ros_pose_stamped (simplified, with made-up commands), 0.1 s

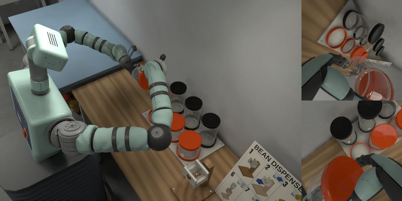R 518 -63 269, 2 89 -46, 26 -45 -86, 81, tips 7 -17 99, 20 95 100, 5 95 104. L 523 8 240, -1 -90 44, -9 44 89, 81, tips 16 10 103, 16 -96 99, 2 -95 102. Base. Camera 7 -872 1173, 37 57 -74, 84 -54 0
right_pose: {position: {x: 0.5183, y: -0.0630, z: 0.2691}, orientation: {x: -0.847, y: -0.110, z: -0.076, w: 0.515}}
right_gripper: {position: 0.0806}
right_thumb: {thumb_x: 0.0069, thumb_y: -0.0174, thumb_z: 0.0993}
right_index: {index_x: 0.0198, index_y: 0.0953, index_z: 0.1002}
right_middle: {middle_x: 0.0051, middle_y: 0.0947, middle_z: 0.1041}
left_pose: {position: {x: 0.5225, y: 0.0084, z: 0.2399}, orientation: {x: 0.529, y: -0.029, z: 0.033, w: 0.848}}
left_gripper: {position: 0.0806}
left_thumb: {thumb_x: 0.0162, thumb_y: 0.0096, thumb_z: 0.1030}
left_index: {index_x: 0.0162, index_y: -0.0958, index_z: 0.0992}
left_middle: {middle_x: 0.0019, middle_y: -0.0950, middle_z: 0.1018}
base: {forward: 0.0000, left: 0.0000, turn_left: 0.000}

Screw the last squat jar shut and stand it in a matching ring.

right_pose: {position: {x: 0.5190, y: -0.0602, z: 0.2680}, orientation: {x: -0.849, y: -0.075, z: -0.058, w: 0.519}}
right_thumb: {thumb_x: 0.0199, thumb_y: 0.0156, thumb_z: 0.1044}
right_index: {index_x: 0.0155, index_y: 0.0592, index_z: 0.1051}
right_middle: {middle_x: 0.0034, middle_y: 0.0688, middle_z: 0.1059}
left_pose: {position: {x: 0.5237, y: 0.0070, z: 0.2402}, orientation: {x: 0.530, y: -0.036, z: 0.046, w: 0.846}}
left_gripper: {position: 0.0770}
left_thumb: {thumb_x: 0.0041, thumb_y: -0.0264, thumb_z: 0.1020}
left_index: {index_x: 0.0179, index_y: -0.0698, index_z: 0.1050}
left_middle: {middle_x: 0.0063, middle_y: -0.0771, middle_z: 0.1043}
base: {forward: 0.0001, left: -0.0001, turn_left: 0.000}
